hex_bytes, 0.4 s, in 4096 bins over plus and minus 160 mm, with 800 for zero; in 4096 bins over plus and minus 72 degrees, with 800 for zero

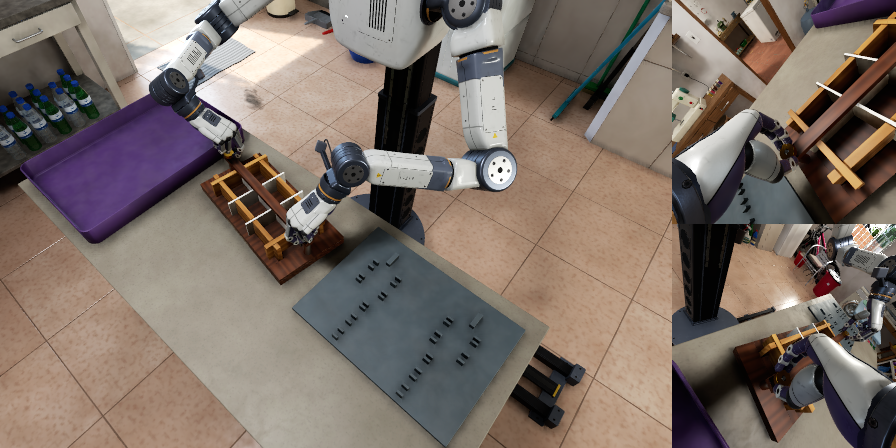R -303 795 843, 0 100 0, 96 0 -28, 17, tips 12 29 124, 24 58 124, 7 65 126, -10 41 57, -22 41 52. L -79 796 561, 0 100 0, 90 0 44, 18, tips 20 -31 124, 23 -64 125, 6 -63 125, -10 -41 57, -21 -41 52. Base. Camera 905, -1 80 60, 100 1 0

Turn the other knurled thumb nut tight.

7FD7FD80080180B88DC787A76F884080B85B80E8108B08358007EA8108008008008027FA7F580B807889C5683195987781E71B8407FF75D837812811803800800800800800800
